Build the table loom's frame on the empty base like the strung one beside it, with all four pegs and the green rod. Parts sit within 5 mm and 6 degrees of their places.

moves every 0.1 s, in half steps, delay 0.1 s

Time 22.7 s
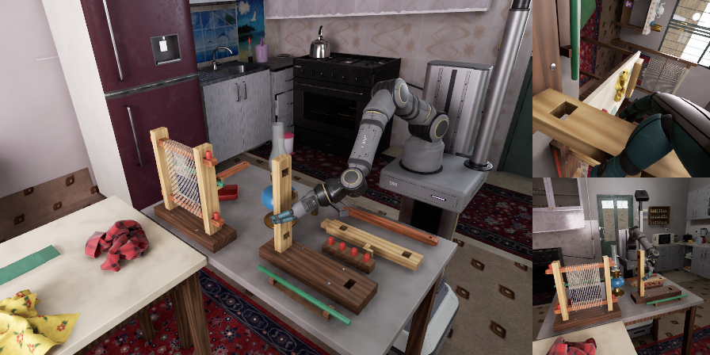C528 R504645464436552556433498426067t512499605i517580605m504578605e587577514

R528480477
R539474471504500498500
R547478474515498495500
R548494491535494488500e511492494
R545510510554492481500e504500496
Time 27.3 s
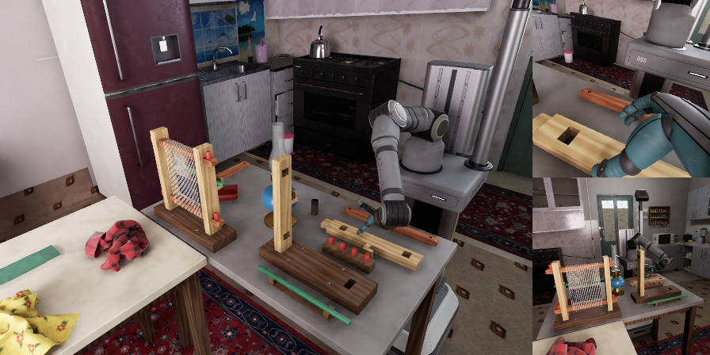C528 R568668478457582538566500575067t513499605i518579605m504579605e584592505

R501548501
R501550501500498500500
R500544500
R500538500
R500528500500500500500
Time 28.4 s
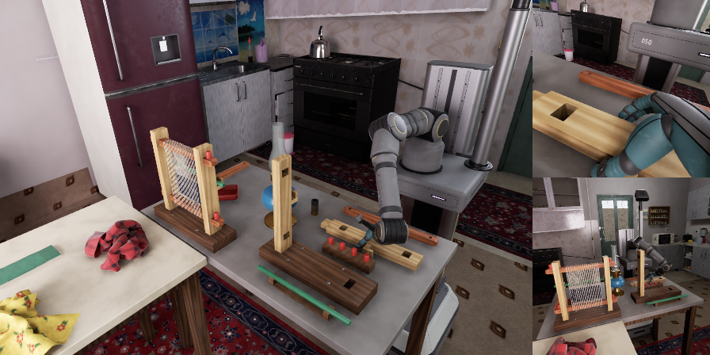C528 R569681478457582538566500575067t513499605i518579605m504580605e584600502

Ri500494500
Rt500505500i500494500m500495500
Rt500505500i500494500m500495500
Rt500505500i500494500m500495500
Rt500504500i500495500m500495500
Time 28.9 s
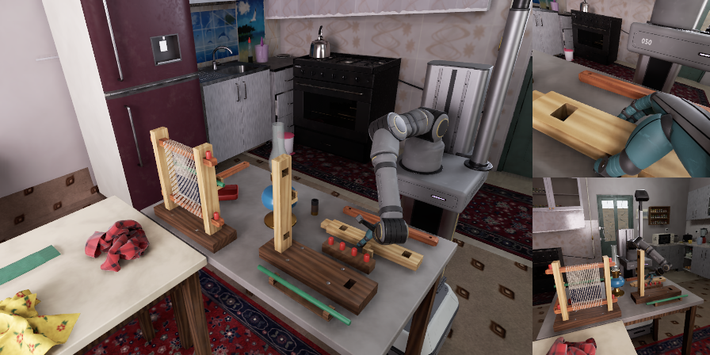C528 R569681478457582538566500575053t513506605i518570605m504573605e584600502

Rt500504500i500495500m500495500
Rt500499500i500499500m500495500
Rm500495500
Rt500501500m500499500
Rt501513499i500493499m500497499
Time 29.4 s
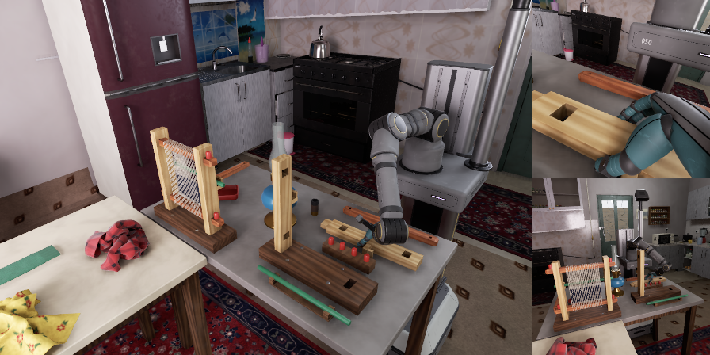C528 R569681478457582538566500575048t513506605i518568605m504567606e584600502

Rt501526496i500485498m500494498
Rt502533493i499481496m500491497
Rt502531493i499481496m500490497
R500494500t502531492i499479495m500488497
R500486500
R500472500
R499460501
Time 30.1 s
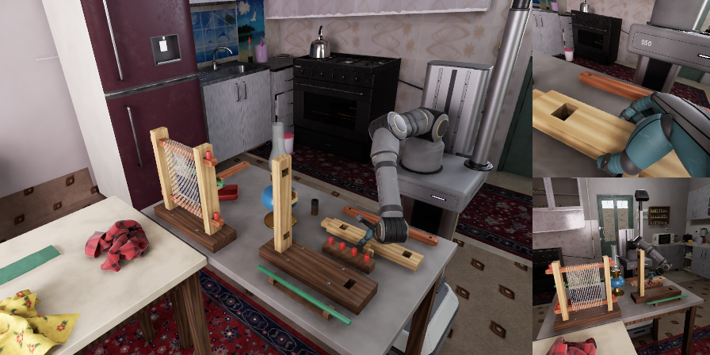C528 R569679478457582538566500575044t512510604i517566605m503567605e584600502

R500446500
R500436500
R500436500
R499442501
R499454501
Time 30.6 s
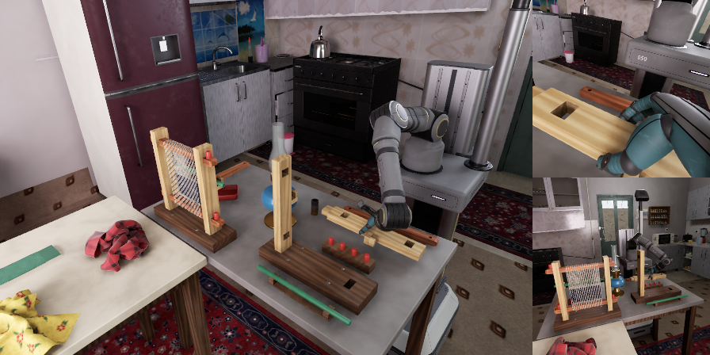C528 R569668478457582538566500575044t512510604i517566605m503567605e585592504

R499466501
R500480500
hold
hold
hold
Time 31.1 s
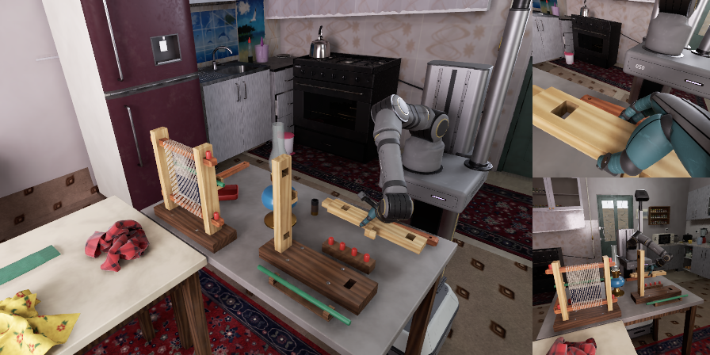C528 R569662478457582538566500575044t512510604i517566605m503567605e585588506

R498494496499504507500
R497488492495510517500
R496480483493516529500
R493474478491520540500
R491468471489524549500
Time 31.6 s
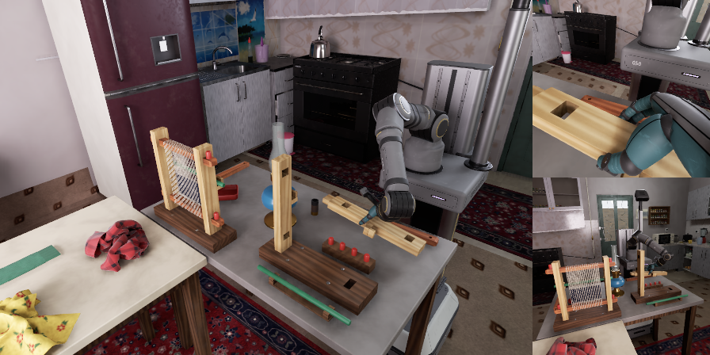C528 R568659476451578539570509571044t512510604i517566605m503567605e586587505

R488462465487528557500e523482486
R488460462485530562500e525484484
R486460461483532565500
R486460461478532564500
R486462461477532562500
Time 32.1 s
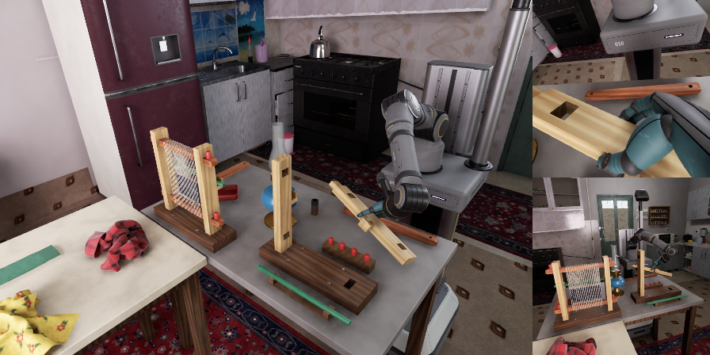C528 R565651469430556545571545554044t512510604i517566605m503567605e591584502

R486462461474532560500
R485462460474534560500
R485464460470534559500t504531492
R482466460468534557500
R482470460465532557500
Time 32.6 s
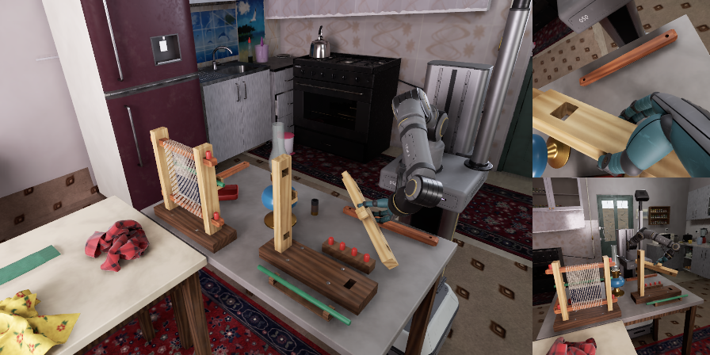C528 R562642461423533555553581526044t512510604i517566605m503567605e597582498

R482470460464532556500
R482472460461530553500
R482472460459530552500
R482476460455530551500
R480478459453530550500
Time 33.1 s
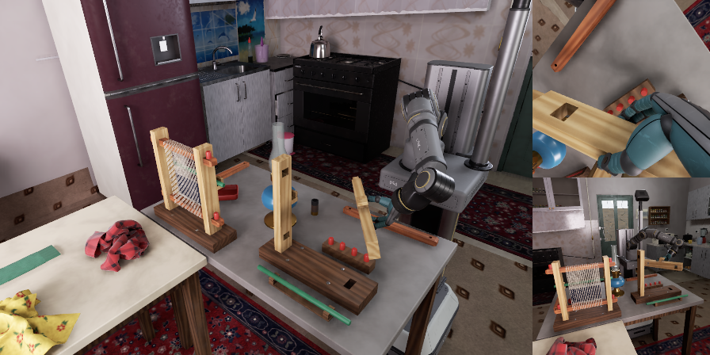C528 R558635452427519565519598493044t512510604i517566605m503567605e602581495

R480480459452530548500
R479482460450530547500e511504494
R481484462449528546500
R481484462446526543500
R482486460444524542500
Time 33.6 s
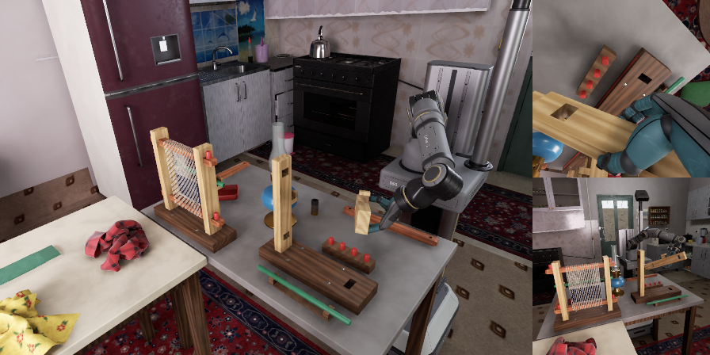C528 R554631444436520574480589459043t513510604i517566605m503567605e605582493

R482488460441524539500
R481490462440524538500
R481490462440522535500
R481492462437522532500
R481494462435520531500
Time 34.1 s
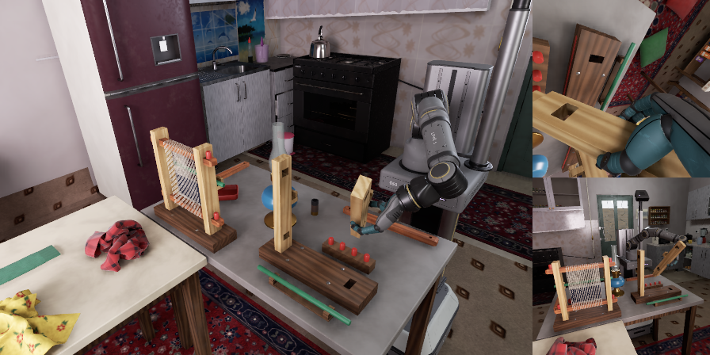C528 R551629435441534574450556434043t513510604i517566605m503567605e608581492

R482496463434518530500
R482498463435516528500
R485508468439514524500
R487520472449510519500e499500499
R492532485465506512500
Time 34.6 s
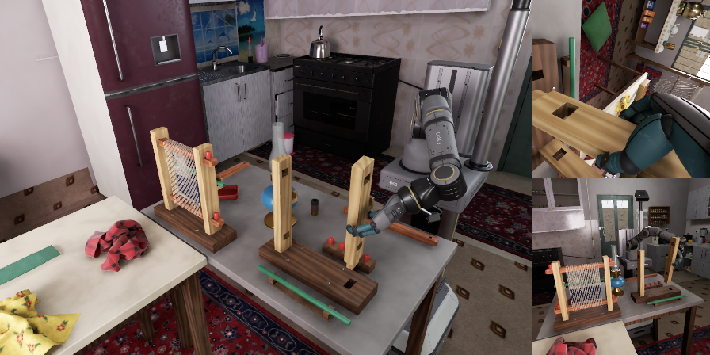C528 R547629427441554561434511426043t514510604i517566605m503566605e610579492

R494536492
R499534499
R500524500
hold
R499506501t500531492
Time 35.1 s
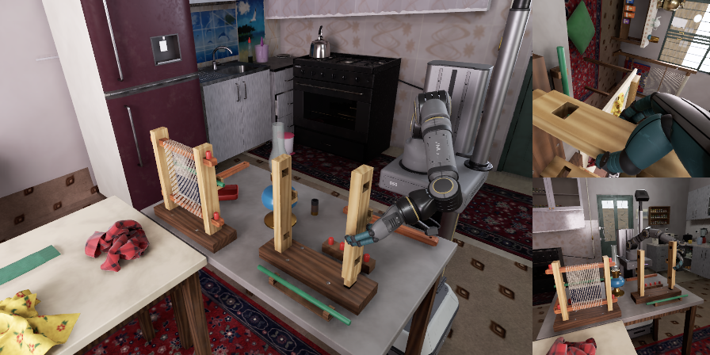C528 R546636425440558555432500427043t514510604i517566605m503566605e609581492

hold
hold
hold
hold
R499502501503500500500
R499504501504498498500
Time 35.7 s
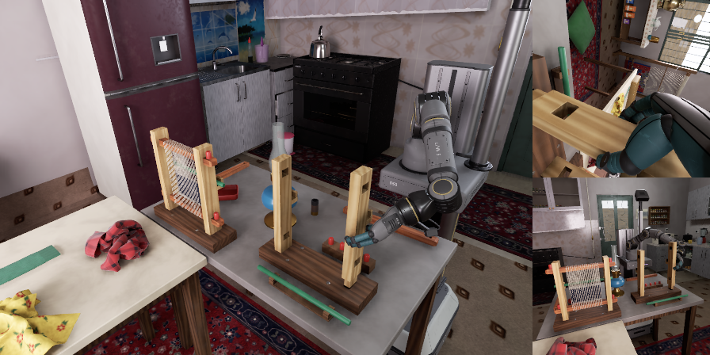C528 R546636425440558555432500427043t514510604i517566605m503566605e609581491

R499506501
R499508501
R500510503501500499500
R500512503
R499512501t499531492
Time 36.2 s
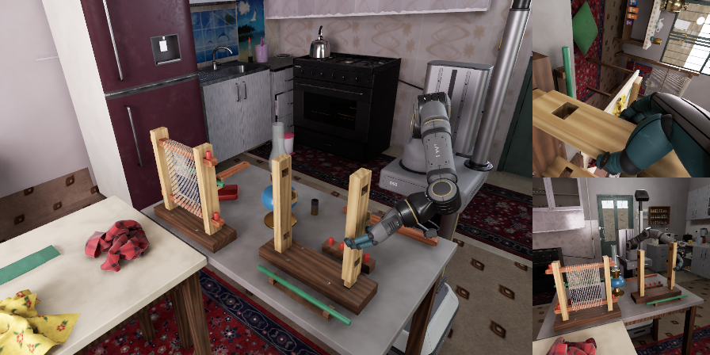C528 R546638425440557556433502426043t514510604i517566605m503566605e609582491

R499514501
R499514501
R500516503
R500516503
R499516501
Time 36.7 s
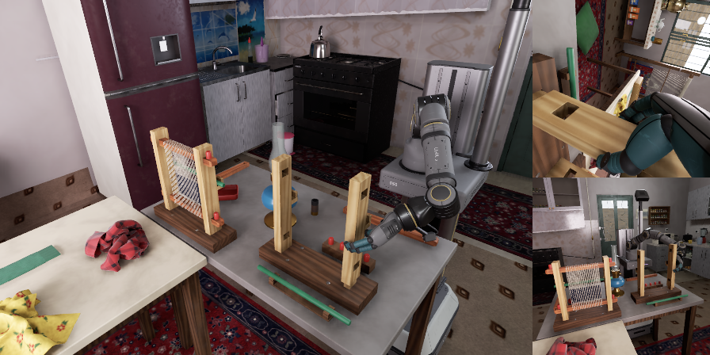C528 R546640425440557556433502426043t513510604i517566605m503566605e609583491

R500516500
R500516500
R501516501
R500514503
R500510503
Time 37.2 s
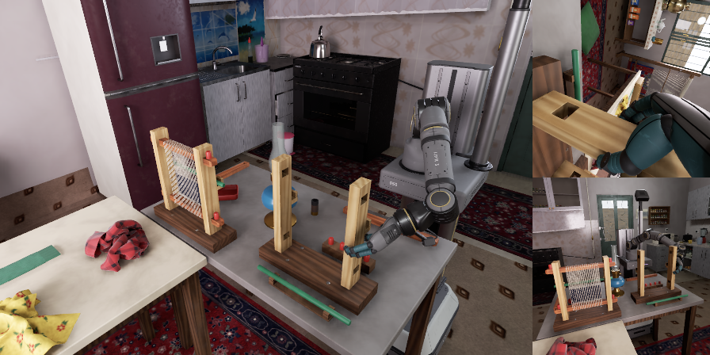C528 R546644425440557556433502426043t513510604i517566605m503566605e609584490

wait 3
R499502501t499518497i500488498m500494499
Rt500502500i500499500m500499500
Rt500499500i500501500m500501500
Rt500499500i500502500m500502500
Rt500499500i500502500m500502500
Rt500498500i500502500m500503500
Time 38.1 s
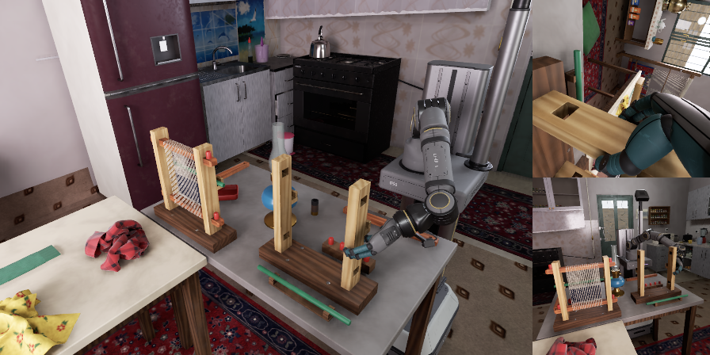C528 R546645425440557556433502426049t513507604i517569605m503569605e609585489

Rt500493500i500508500m500508500
Rt500491500i500511500m500510500
Rt499493500i500508500m500507500
Rt499497500
hold
Rt500501500
R505496497
R516486485
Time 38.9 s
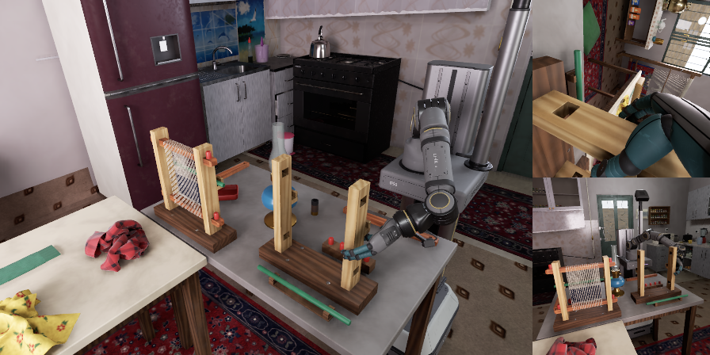C528 R546645425440557556433503426066t513499604i517579605m503578605e609585489

R534470471499500499500
R550456456498498496500
R563444457495496490500
R566438468490492481500
R564434498481488473500
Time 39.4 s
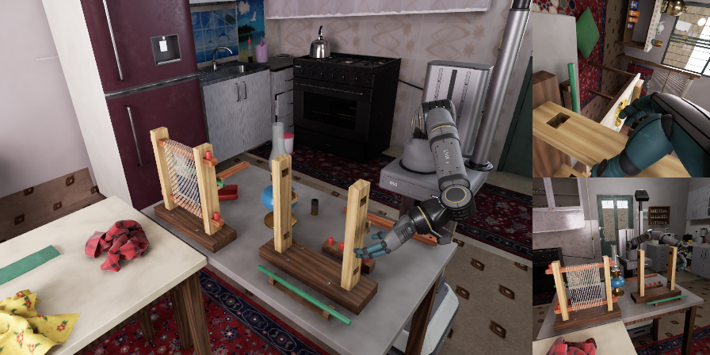C528 R553638419441559555433503426066t513500604i517579605m503578605e612586488

R549432541478488467500
R535430584475488468500
R520434622474490469500
R504444637474492472500
R480460632473496473500
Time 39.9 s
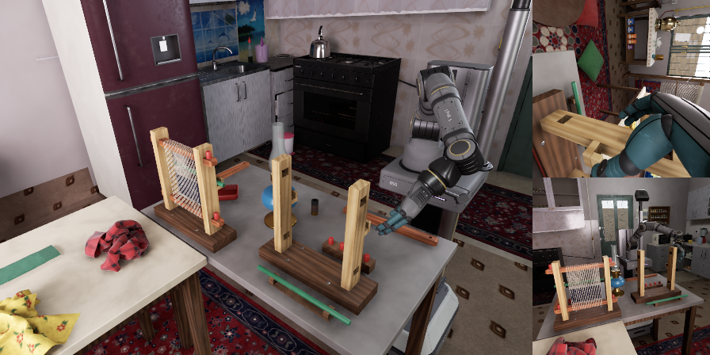C528 R564624427451577540441505419066t513500604i517579605m503578605e613564505

R447480611473498476500
R412502585470498479500
R382522561471500482500
R362542541472500483500
R353558522472500486500e416532498
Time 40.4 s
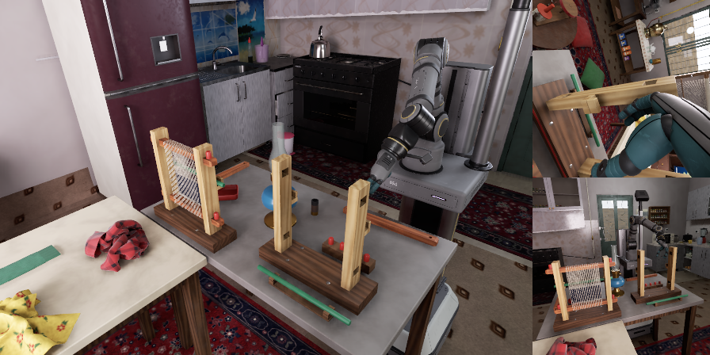C528 R553621448464591522444497417066t513500604i517579605m503578605e616551526

R352570508474500490500e397548489
R356580493473502492500
R367592481474502493500
R383604466474504493500
R405616448473504495500
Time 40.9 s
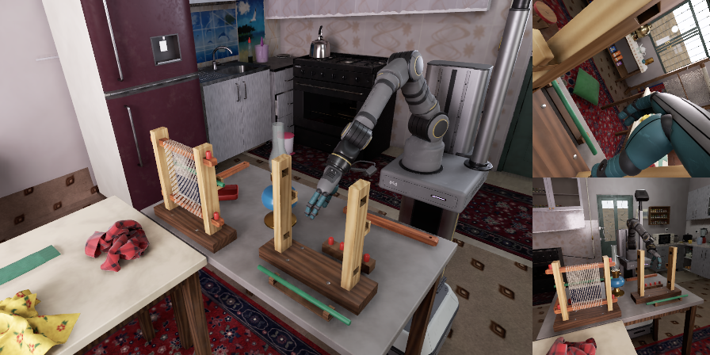C528 R524634449472596504442486419066t513500604i517579605m503578605e596561524

R429620435470504495500
R457618425469504496500
R477604423469506499500
R491586428470506500500
R498564439475506502500
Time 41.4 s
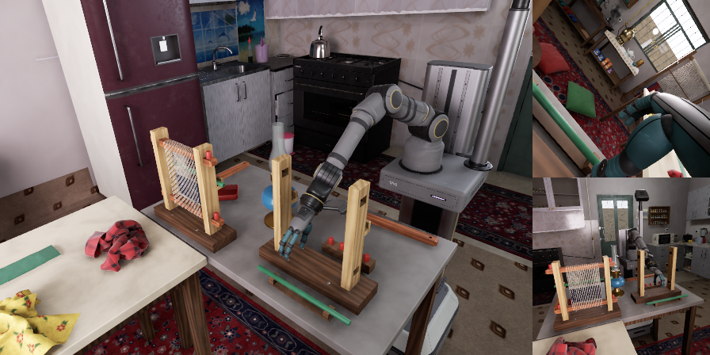C528 R509657436476596485439473426066t513500604i517579605m503578605e583583514

R500546455480504501500
R501528469486502501500
R500516484
hold
hold
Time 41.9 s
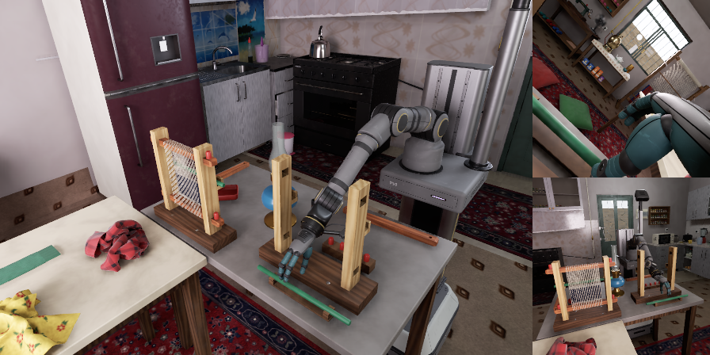C528 R509667427475593473437463432066t513500604i517579605m503578605e585593504

R500502500
hold
Rt500502500i501497500m500498500
R500506500t500508500i501492500m500492500
R500510500t500512500i500487500m500488500
R500516500t500512500i500487500m500488500
R500520500t500511500i500489500m500489500
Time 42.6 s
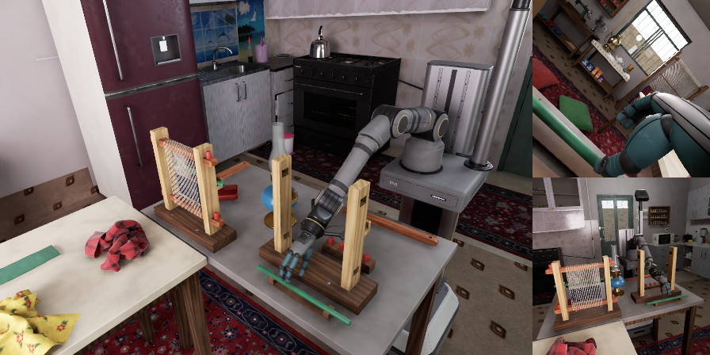C528 R509668426475593472437463432045t513510605i518568605m503568606e585594503

R500524500t500504500i500495500m500495500
R500528500t500503500i500497500m500496500
R500530500t500503500
R500530500t500504499i500496499m500497499
R500530500t500501500i500499500m500499500
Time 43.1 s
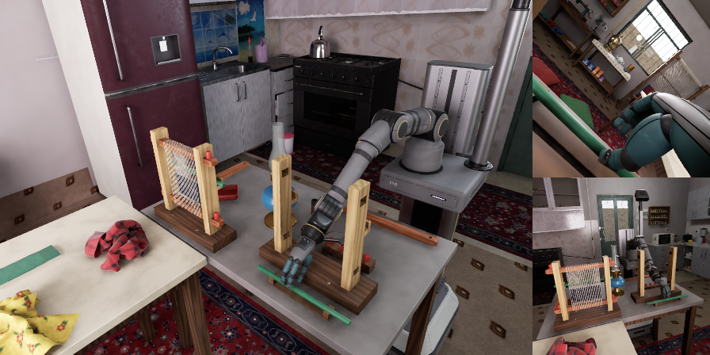C528 R509672426475593472437463432033t513516605i518562605m503561605e585597502

R500528500t500501500
R500522500m500501500
R500518500
R499514501
R499510501
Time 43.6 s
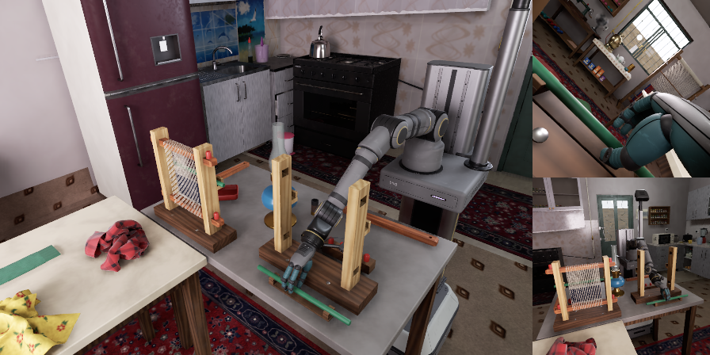C528 R509677426475593472437463432031t513517604i518561605m503561605e585601501

hold
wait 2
Rt500505500i500495500m500495500
hold
Rt500505500
Rt500504500i500495500m500495500
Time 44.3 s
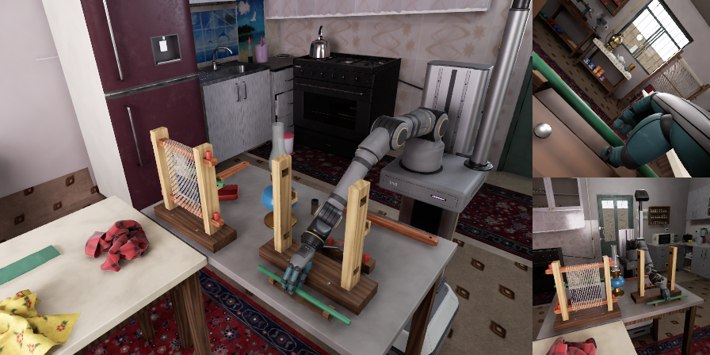C528 R509678426475593472437463432025t513520604i518558605m503558605e585601501

Rt500504500i500495500m500495500
Rt500504500i500495500m500495500
Rt500504500i500495500m500495500
Rt499504500i500495500m500495500
Rt499505500i500495500m500495500
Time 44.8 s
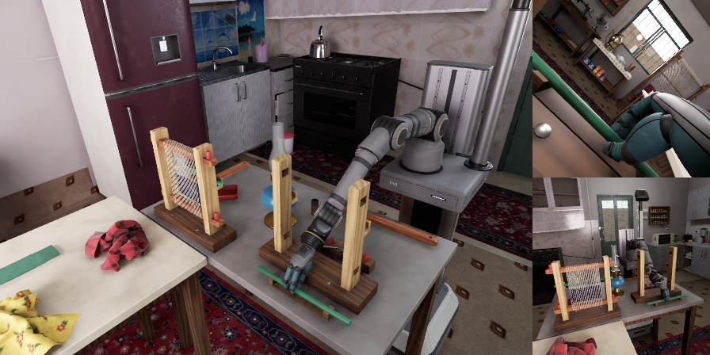C528 R509678426475593472437463432013t513526605i518551605m503551605e585601501

Rt500502499i500498499m500500499
R500504500t501507497i500496498m500499498
Rt501512496i499494497m501497498
R500500500t501513496i499493498
R500492500i499493498
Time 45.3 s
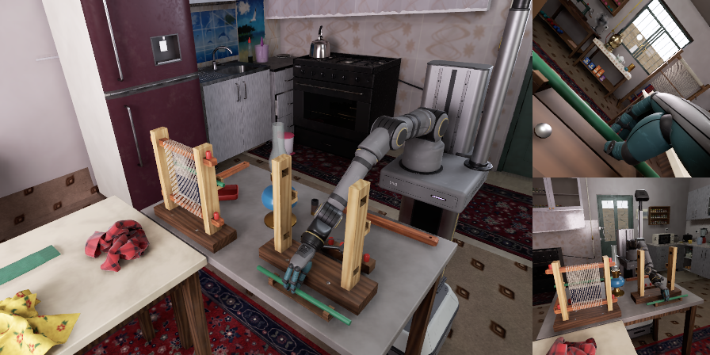C528 R509678426475593472437463432010t513527604i518549605m503550605e585602501

R499484501
R499474501t501511497i500492497m500496498
R499462501
R500450500
R501444499
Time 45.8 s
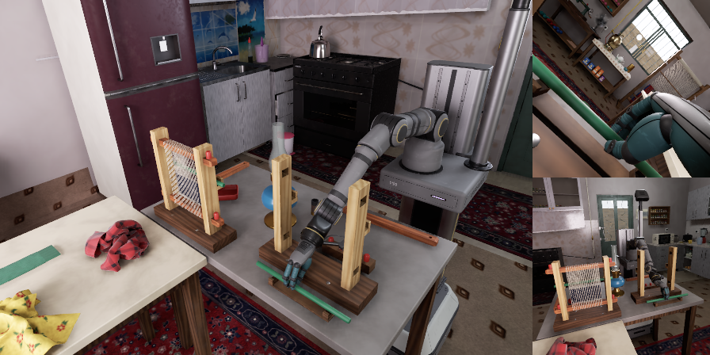C528 R509674426475593472437463432009t513527604i518549605m504550605e585599502

R501446501
R500454500
R500466500
R500476500
hold
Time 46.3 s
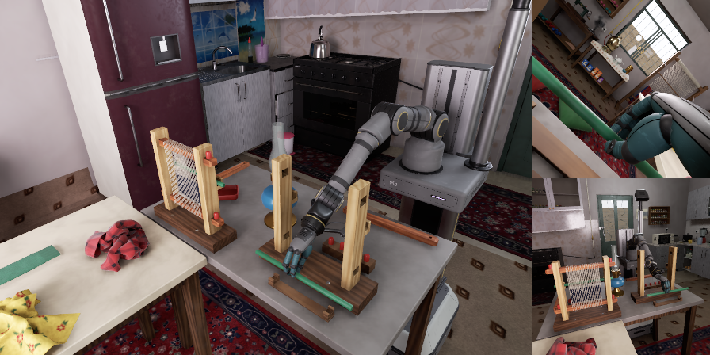C528 R509664426475593472437463432009t513527604i518549605m504550605e585591505

hold
hold
hold
R502480504
R503456505499502501500
R506424508t502512496m500497499
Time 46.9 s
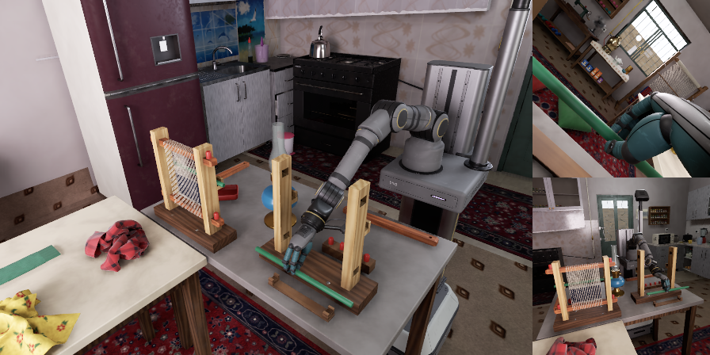C528 R509661426475593472437463432009t513527604i518549605m504550605e585590505

R510404509497502503500
R511378512496500502500
R512356513496500502500
R514342515496500502500
R516338515495500503500
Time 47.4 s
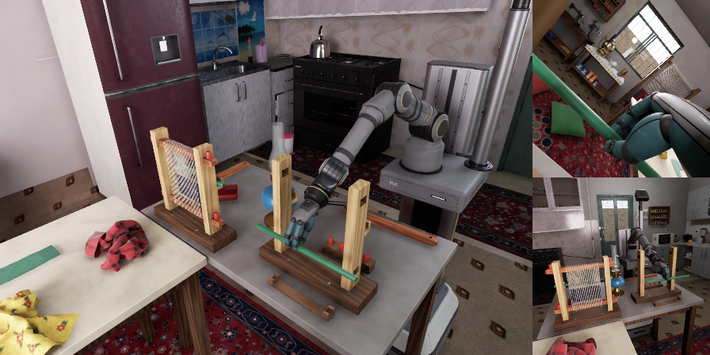C528 R510640428473592471437460434009t513528604i518549605m504550605e588577512

R516338515
R515340516495500503500
R514342520495500503500
R515350529493500502500
R520372553487498499500e519464573
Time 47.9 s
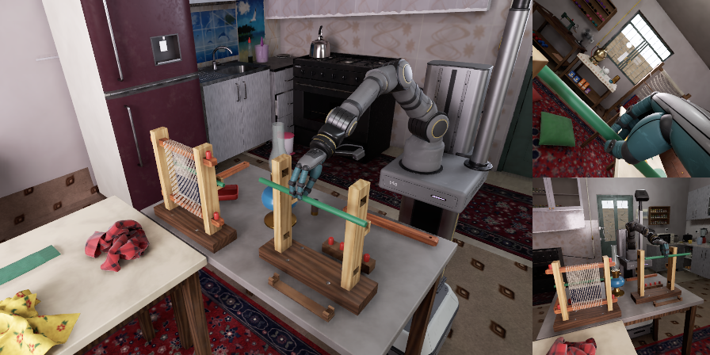C528 R514606431471590468438456435009t513528604i518549605m504550605e592565524

R529396576481494497500e526460595
R544424598480492498500e542454615
R559442605482494503500
R570478599490498505500
R569516588500502506500
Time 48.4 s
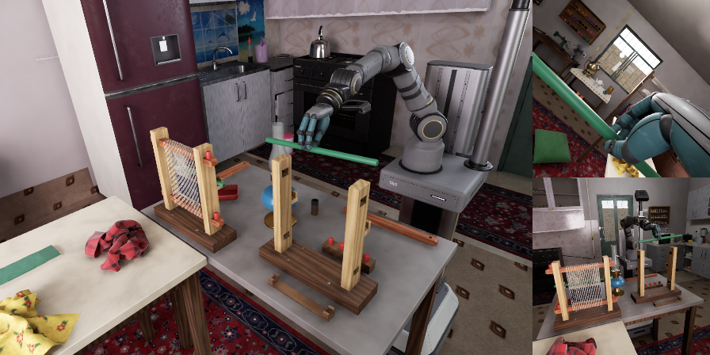C528 R521583446472586457440449439009t513528604i518549605m504550605e599556543

R558560570509506505500
R540592554511508502500
R519624530511508499500
R502644510
R490650494
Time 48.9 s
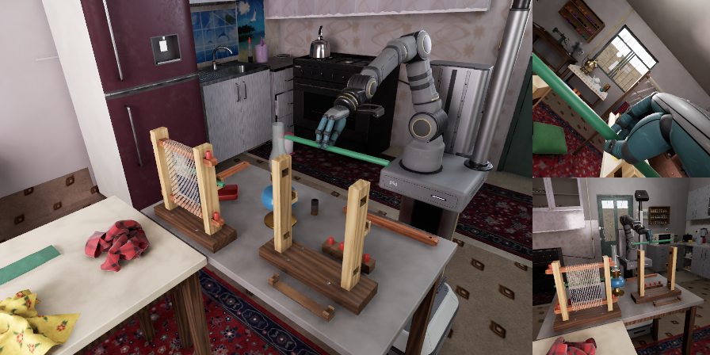C528 R532594460467586461439449439009t513528604i518549605m504550605e614550551

R484642485
R481622483
R481600483
R484574485
R487550488
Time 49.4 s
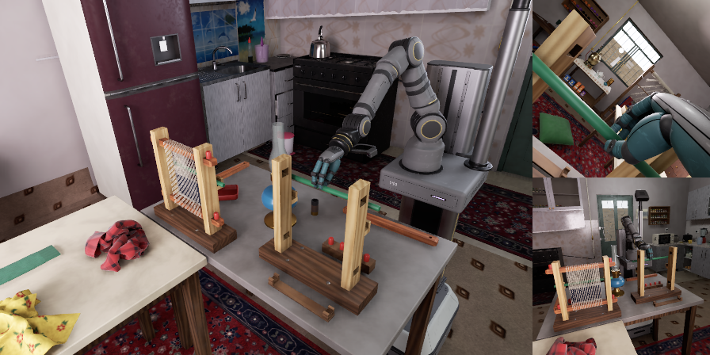C528 R529623458468587462438450439009t513528604i518549605m504550605e602555541

R491528492
hold
hold
hold
hold
hold
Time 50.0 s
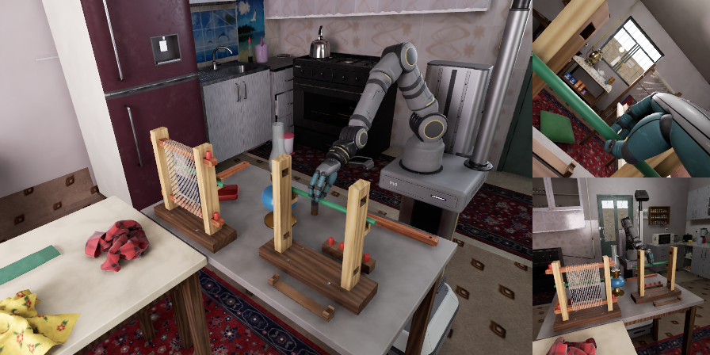C528 R527628456467587462438450439009t513528604i518549605m504550605e599556540

hold
R500504497
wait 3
R499502501
R497504500501500501500
R494508500502498504500
R494510498
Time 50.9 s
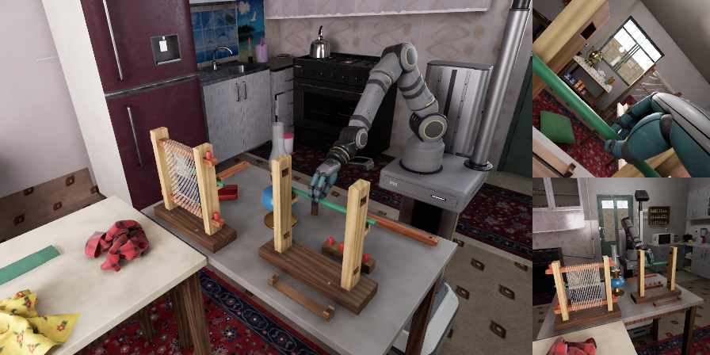C528 R527628456467587462438450439009t513528604i518549605m504550605e599556540

R496514499t503511496
R496514499
R497514500
R499514499
R500516500
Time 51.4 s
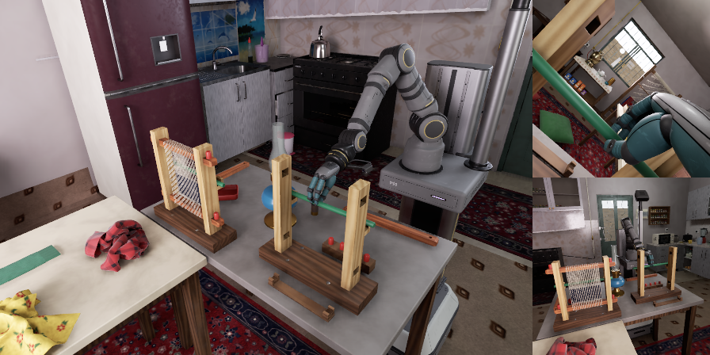C528 R526630456466586463440450438009t514527604i518549605m504550605e597557539

R500516500
R500516500
R500512500
R500510500
R499508501
